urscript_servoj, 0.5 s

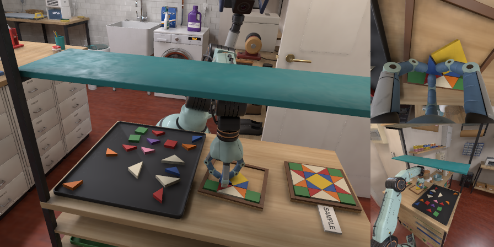R joints 48 29 61 13 81 -58, 433 -411 24, 2 3 -100, 99 14 3, 19, tips 0 -19 133, 15 8 133, -15 8 133. Torso joints 50. Base. Camera 776 -973 547, -59 66 -47, 73 69 4
servoj([0.8403, 0.5144, 1.0575, 0.2204, 1.4193, -1.0057])
rq_move(222)
set_thumb([0.000, -0.019, 0.133])
set_index([0.015, 0.008, 0.133])
set_middle([-0.015, 0.008, 0.133])
set_torso([0.050])
set_base([0.000, 0.000, 0.0000])

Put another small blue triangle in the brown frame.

servoj([0.8362, 0.5216, 1.0485, 0.2197, 1.4201, -1.0011])
rq_move(249)
set_thumb([0.000, -0.015, 0.131])
set_index([0.009, 0.005, 0.130])
set_middle([-0.008, 0.006, 0.129])
set_base([0.000, 0.000, -0.0001])
